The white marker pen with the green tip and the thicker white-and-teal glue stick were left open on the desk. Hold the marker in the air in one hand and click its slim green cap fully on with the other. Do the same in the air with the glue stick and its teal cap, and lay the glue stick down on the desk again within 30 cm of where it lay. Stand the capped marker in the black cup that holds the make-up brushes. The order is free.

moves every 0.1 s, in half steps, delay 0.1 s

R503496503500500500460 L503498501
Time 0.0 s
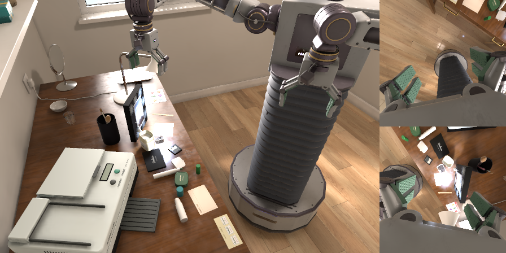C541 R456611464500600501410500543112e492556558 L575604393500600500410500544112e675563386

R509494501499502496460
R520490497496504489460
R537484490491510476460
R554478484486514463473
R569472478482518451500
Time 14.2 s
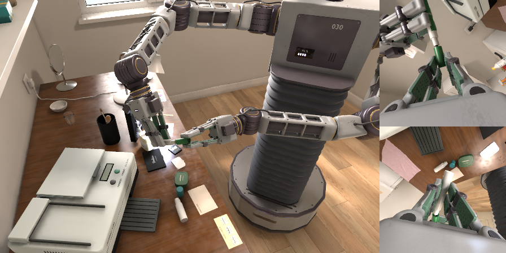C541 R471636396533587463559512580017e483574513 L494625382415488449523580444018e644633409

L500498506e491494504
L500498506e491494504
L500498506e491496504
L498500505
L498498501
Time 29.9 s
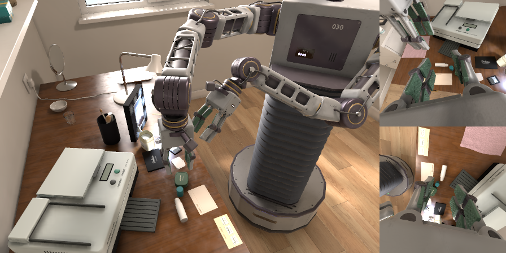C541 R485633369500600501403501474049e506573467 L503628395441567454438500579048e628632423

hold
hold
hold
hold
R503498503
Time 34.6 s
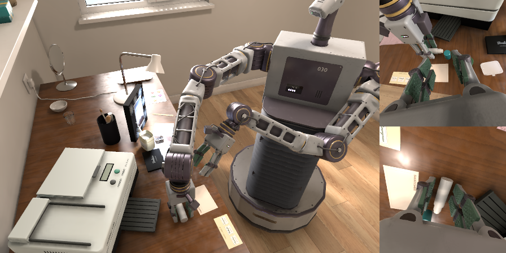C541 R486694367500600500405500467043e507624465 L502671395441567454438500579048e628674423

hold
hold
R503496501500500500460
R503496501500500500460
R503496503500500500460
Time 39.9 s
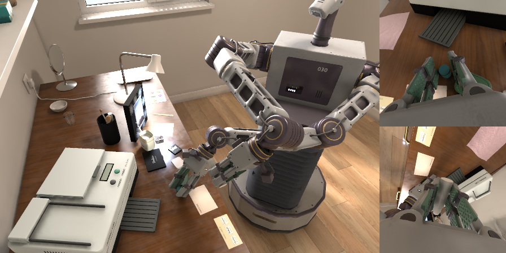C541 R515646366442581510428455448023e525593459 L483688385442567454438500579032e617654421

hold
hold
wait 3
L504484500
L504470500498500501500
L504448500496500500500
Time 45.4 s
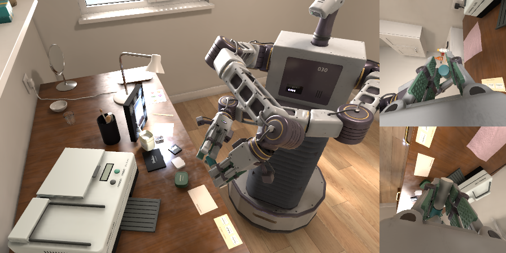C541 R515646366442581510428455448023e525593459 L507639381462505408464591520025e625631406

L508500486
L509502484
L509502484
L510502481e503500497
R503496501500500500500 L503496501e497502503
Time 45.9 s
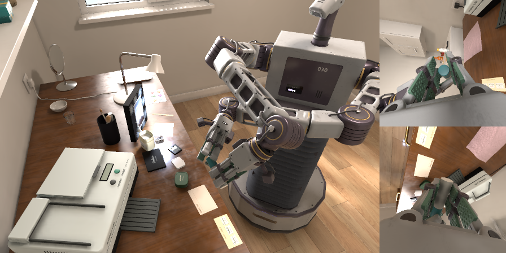C541 R515647366442581509428455448023e525593459 L507640380462505408464591520025e625631406

L503494501
R501500504 L501498502500500500500
hold
hold
L504498500
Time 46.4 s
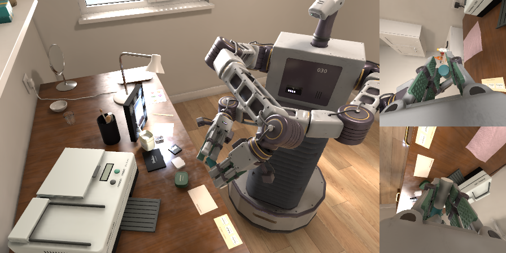C541 R515646366442581509428455448023e525594459 L507639380463506407464591520025e625631406

L503496501500500500517
hold
hold
hold
hold
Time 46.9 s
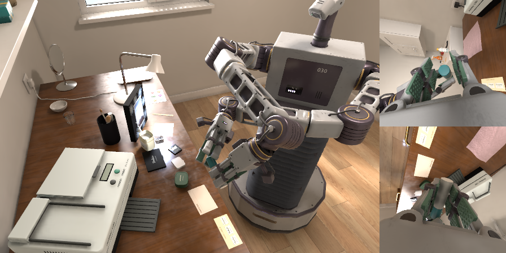C541 R515647366442581509428455448023e525594459 L507639380463506407464591521042e625631406

hold
R505500496 L501494508
R503508490499500498500 L500492517
R491526486496504489500 L499488532
R470546488494506479500 L498484546
R444568498491510465500 L500482556
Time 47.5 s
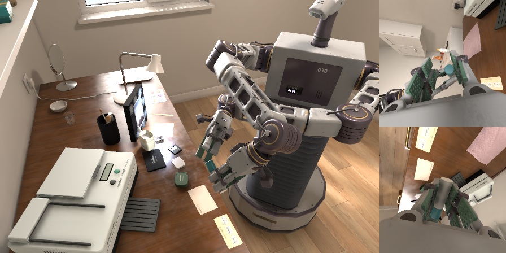C541 R514651363447584509425458450023e525596457 L507638384463506407464591521042e624631407

R422584508487514456500 L503484554
R409590515485516450500e439564530 L505490543
R408594518483516451500e444566528 L508492531
R422590514486512458500e462568519 L509494514
R439588514489510466500e477568507
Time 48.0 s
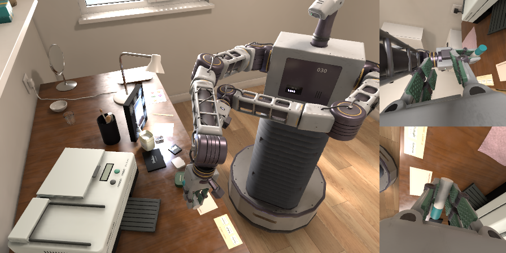C541 R493673365485599504408488463023e512611463 L507636396463506407464591521042e621630410

R463580510492506479500e490556497
R481568507496504491500
R497550503
R501532502
R503518501498500501500
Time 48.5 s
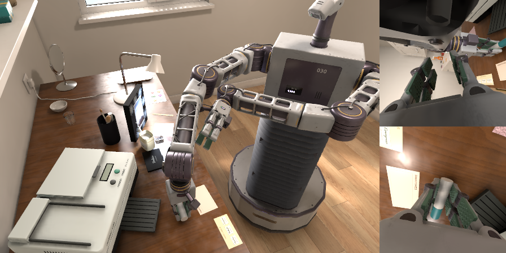C541 R485692366499600501406500467023e508623464 L507636395463506407464591521042e621630410

R503506501
R503500503
hold
hold
hold
R503496501500500500519
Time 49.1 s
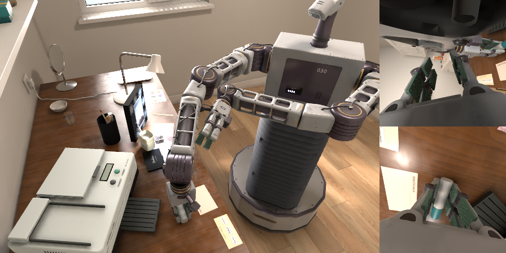C541 R486694366499600500406499467023e507624465 L507636395463506407464591521042e621630410

hold
hold
hold
R503492503
R503482503
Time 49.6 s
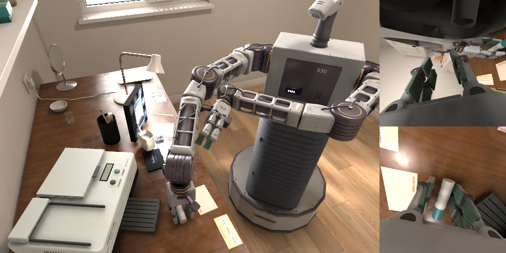C541 R486694366499600500406499467043e508624464 L507636395463506407464591521042e621630410

R503460503
R503436503
R503418503500500500517
R503408503e514466486
R503414501e518466487
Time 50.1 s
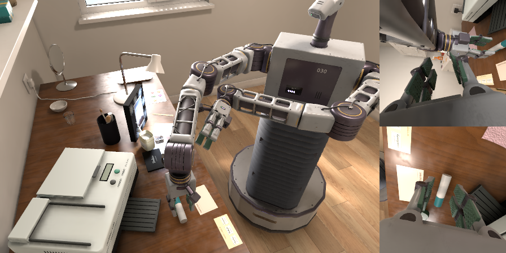C541 R486683366499600500406499467047e507620465 L507636395463506407464591521042e621630410

R503432501
R503462503
R503482503
hold
hold
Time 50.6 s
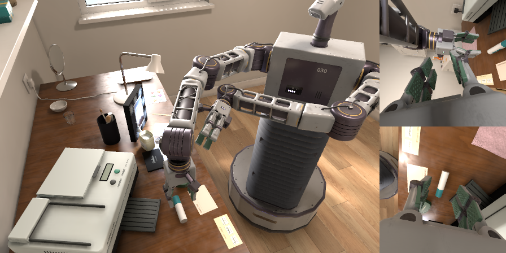C541 R485669366499600500406499467060e509614465 L507636395463506407464591521042e621630410

hold
hold
hold
R505496502
hold
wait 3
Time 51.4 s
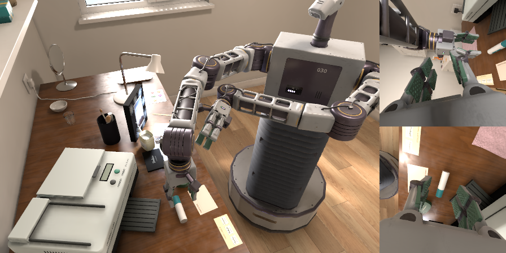C541 R486669366499600500406499467060e509614465 L507636395463506407464591521042e621630410

hold
hold
hold
hold
hold
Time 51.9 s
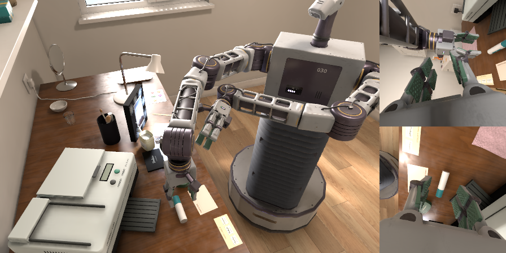C541 R486669366499600500406500467060e509614465 L507636395463506407464591521042e621630410

done
